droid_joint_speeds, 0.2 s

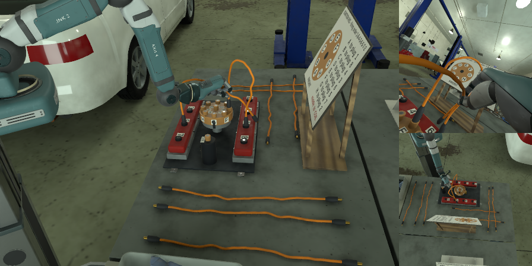R joints 3 65 105 -71 17, 707 -4 1071, 70 14 -69, 70 -26 66, 0, tips 15 41 125, 17 55 126, 7 45 63. Torso joints 890. Base. Camera 176 -1024 1660, 31 78 -55, 91 -42 -7

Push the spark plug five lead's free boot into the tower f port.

[0.01, -0.05, 0.08, -0.02, 0.02, 1.00, 0.000, 0.000, 0.000, 0.000, 0.000, 0.000, 0.000, 0.000, 0.000, 0.000, 0.000, 0.000, 0.00]
